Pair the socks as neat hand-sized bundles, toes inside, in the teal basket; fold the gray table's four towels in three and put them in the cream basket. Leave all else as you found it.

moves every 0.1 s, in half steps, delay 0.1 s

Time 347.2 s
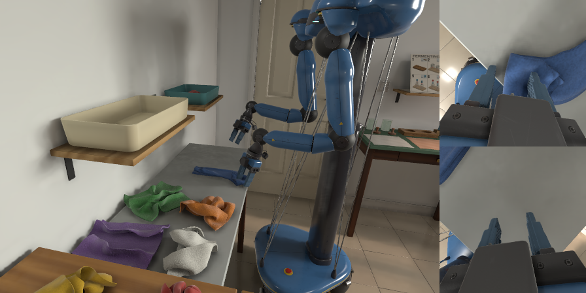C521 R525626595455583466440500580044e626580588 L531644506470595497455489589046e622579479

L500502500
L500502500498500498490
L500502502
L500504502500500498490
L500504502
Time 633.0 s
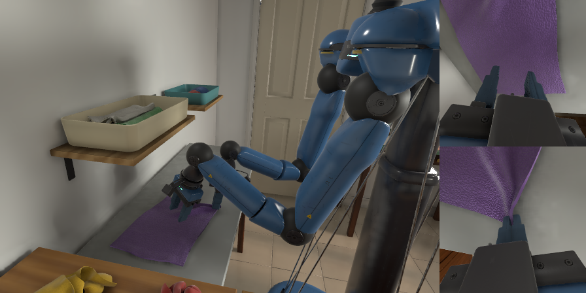C521 R501642452478597491489507599004e588612474 L470625418468594515556531423044e554609384

R524500517500498500500 L492506521490530503500
R524498515500496502500 L492504521490528503500
R522500513 L492504521490526503500
R518500512500498502500 L494504517492522503500
R517500510 L494504515492520503500
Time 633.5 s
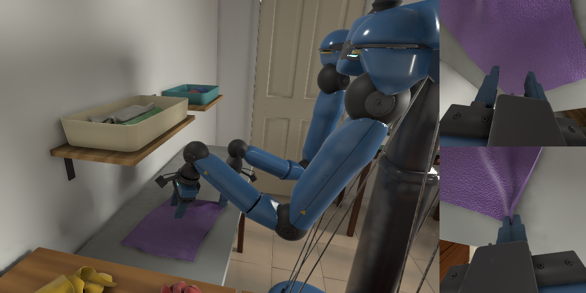C521 R508642457477597490487507599004e595613476 L467627424470594514531524408044e551607386

R515498508500498500500 L495502513494516503500
R511500507 L497502510496512500500
R507500505500498500500 L497502508496510500500
R504500503
L500500502500502500500
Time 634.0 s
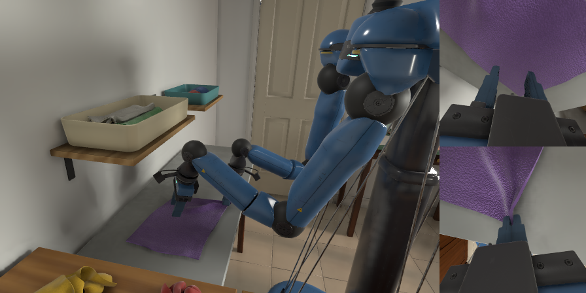C521 R510642458477597490486507599004e598613477 L466628426470594514522521405044e549607388

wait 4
L500500498
hold
hold
hold
L501500506498504500500
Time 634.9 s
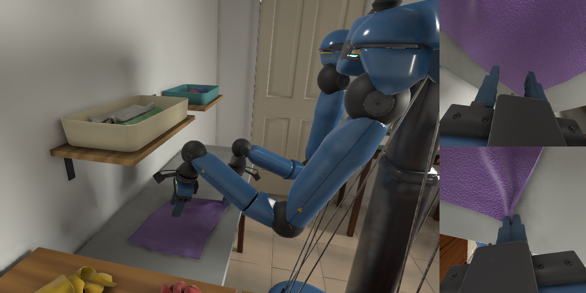C521 R510642458477597490486507599004e598613477 L466628426470594514522521405044e549607387

R502500500498500500500 L502502516496510500500
R502500500496500500500 L501504528494512501500
R500498500496500500500 L499506540494514503500
R500498500496500500500 L498506549492514503500
R500500500496500500500 L499508555492516501500
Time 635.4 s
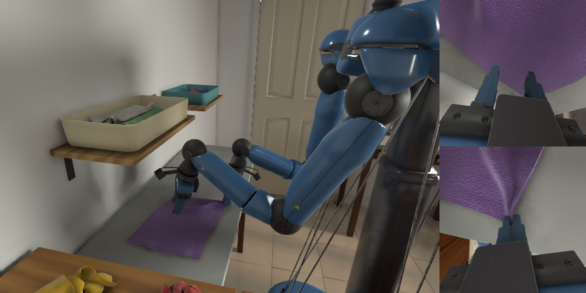C521 R510642458477597487487510599004e598613477 L466629433471595513512517402044e548605392

R500500500496502498500 L499510561492518501500
R500500500494502499500 L498510565492518501500
R500500500494500499500 L498510565492518501500
R502500500494500499500 L499510559492518501500
L499510555492518501500
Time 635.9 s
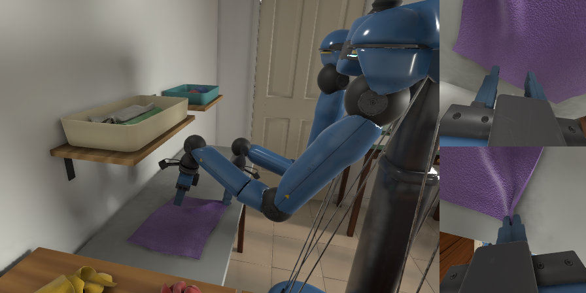C521 R510642458478596482488515598004e598613477 L466632451472596509493508401044e543601401

R500500500496500500500 L498510551492518501500
R500500500494500501500 L496512549492520499500
R500498500492498499500 L496514549491522495500
R500498500492498499500 L496516549491524495500
R500500500494498499500 L494516547491524495500
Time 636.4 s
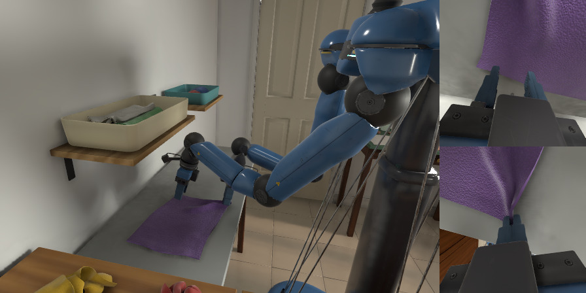C521 R510642458478595477487520597004e598613478 L465636464475597506476500403044e538594410

R500500500494496501500 L495514543491522495500
R500498500494496501500 L497512539493518495500
L497510529496514497500
R500500500498500500500 L498506518498510498500
R500500500498500500500
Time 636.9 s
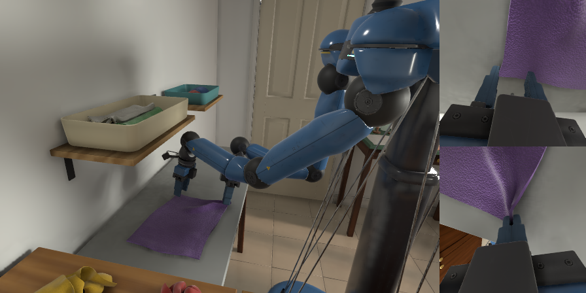C521 R510642458479594473485524596004e598613478 L464640475481598503458495409044e533586418

hold
hold
L498506504498502498500
L497512506498502496500
L497514508497502494500
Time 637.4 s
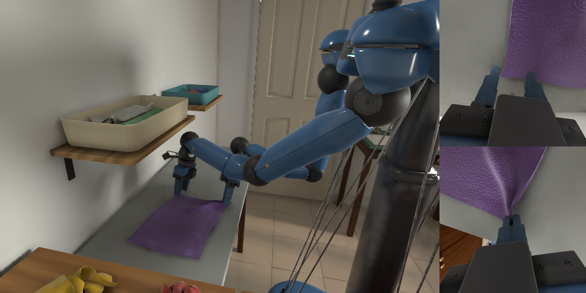C521 R510642458479594472485525596004e598613478 L463641475482598503457495410044e532584419

L497518508497502492500
L497516506497500494500
L498512502498500496500
L500508502500500496500
L500506502500500496500
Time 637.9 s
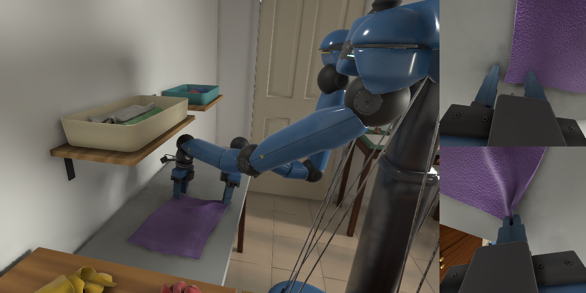C521 R510642458479594472485525596004e598613478 L462645477488599500456495410044e528578423

hold
hold
R500500500
hold
L500504500500500500489
L500504498
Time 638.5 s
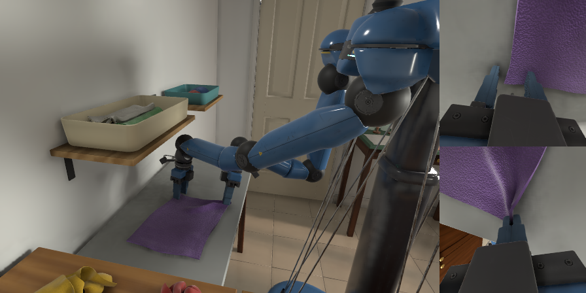C521 R510642458479594472485525596004e598613478 L462645477488599499456494410044e527576423

L499504494500500500478
L497504490
L495506489502500500490
L495506489502500500490
L494506487500500500490
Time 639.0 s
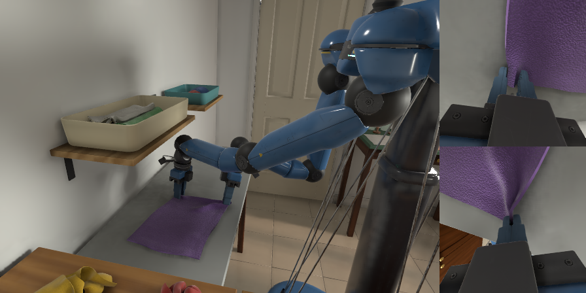C521 R510642458479594472485525596004e598613478 L461645475488599500456495410011e527578422

L497508490500500500494
L497506490500500500495
hold
hold
hold
R502500502502498504500 L501502494502494502490
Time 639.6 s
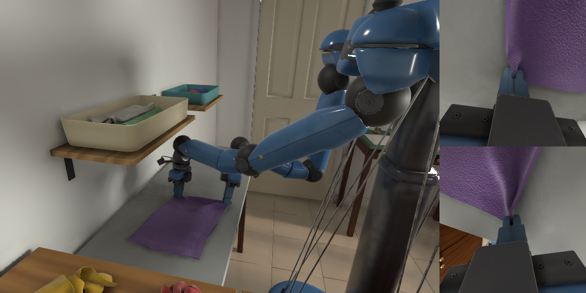C521 R510642458479594472485525596004e598613478 L461645474488599500456495410005e527578421

R505498505507496507500 L503498488505490505500
R509496507511494511500 L504490483507486509500
R511496507512494513500 L506482481507482511500
R511496509512492513500 L510482481509482509500
R509494511509490509500 L510486481509480505500
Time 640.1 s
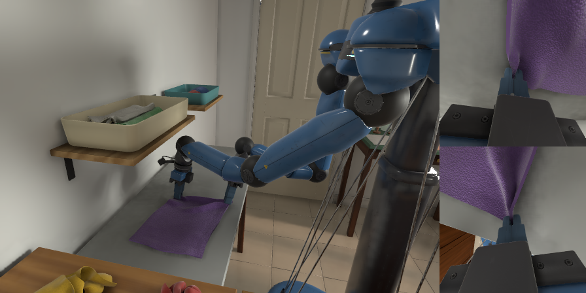C521 R512642460471593480478514597004e605613478 L462642470480598505469498405004e534589414

R509494511507490505500 L506490479508478503500
R507492511507490505500 L503492477510476503500
R509492511507488505500 L507492473510476503500
R509490511506488503500 L509490471510476503500
R507488511506488503500 L509490473510476503500
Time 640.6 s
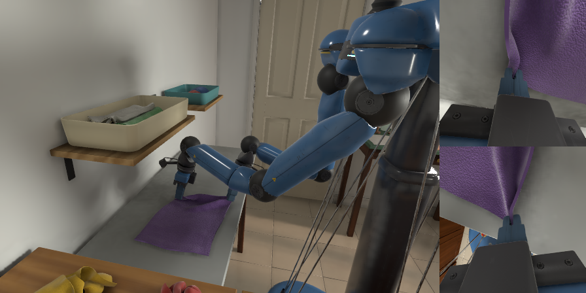C521 R515640463468593482468507594004e608613479 L464639463476597509490507401004e539596407

R505488511507488505500 L507492473510474503500
R505488511507486505500 L507492471510474501500
R503490512507486505500 L511490471510476501500
R501490510507486505500 L513490470510476501500
R501488510509484505500 L513490470512476499500
